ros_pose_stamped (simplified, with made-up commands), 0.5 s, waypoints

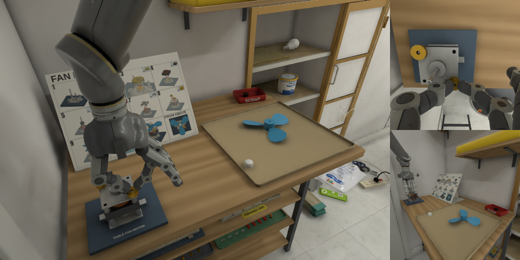R 516 459 118, 1 0 -100, -4 -100 0, 5, tips 0 -14 172, 30 97 176, 0 14 175, -30 96 175. Base. Camera 117 464 488, 78 -32 -55, -41 -91 -5
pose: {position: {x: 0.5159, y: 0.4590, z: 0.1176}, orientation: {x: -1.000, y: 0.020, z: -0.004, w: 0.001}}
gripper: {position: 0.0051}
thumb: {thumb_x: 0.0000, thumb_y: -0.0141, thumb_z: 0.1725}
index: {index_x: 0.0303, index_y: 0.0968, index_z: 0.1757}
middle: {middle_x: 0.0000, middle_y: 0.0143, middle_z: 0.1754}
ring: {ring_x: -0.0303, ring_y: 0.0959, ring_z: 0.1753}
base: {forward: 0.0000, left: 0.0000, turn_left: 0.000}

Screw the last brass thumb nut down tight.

pose: {position: {x: 0.5133, y: 0.4606, z: 0.1263}, orientation: {x: -1.000, y: 0.018, z: 0.000, w: 0.001}}
gripper: {position: 0.0691}
thumb: {thumb_x: 0.0000, thumb_y: -0.0468, thumb_z: 0.1762}
index: {index_x: 0.0303, index_y: 0.1245, index_z: 0.1570}
middle: {middle_x: 0.0000, middle_y: 0.0441, middle_z: 0.1781}
ring: {ring_x: -0.0303, ring_y: 0.1248, ring_z: 0.1571}
